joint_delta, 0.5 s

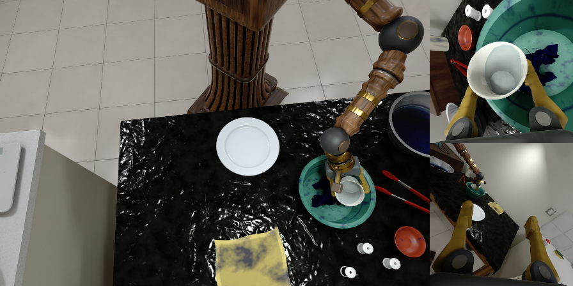R joints 145 80 24 146 40 -14 21, 335 -118 418, 33 94 -6, 89 -28 37, 100. L joints 45 77 110 81 43 66 53, 406 690 106, 10 60 -79, 56 -69 -45, 73. Torso joints 448. Camera 773 509 958, -27 -27 -93, -61 79 -5

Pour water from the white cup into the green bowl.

R501500499500499500501500 L547444489423529593383499
